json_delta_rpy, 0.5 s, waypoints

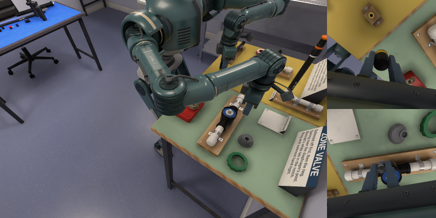R 470 -124 113, 1 0 -100, 10 -99 0, 17. L 276 50 112, 0 0 -100, 59 -80 0, 29. Base. Camera 522 -623 638, -44 45 -77, 76 65 -6

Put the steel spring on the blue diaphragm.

{"right": {"position": {"x": -51.4, "y": -19.9, "z": 11.2}, "rotation": {"roll": -0.1, "pitch": 0.4, "yaw": 0.0}, "grip": 0.10}, "left": {"position": {"x": -0.2, "y": -0.2, "z": 0.5}, "rotation": {"roll": 0.0, "pitch": -0.1, "yaw": 0.0}, "grip": 0.00}}
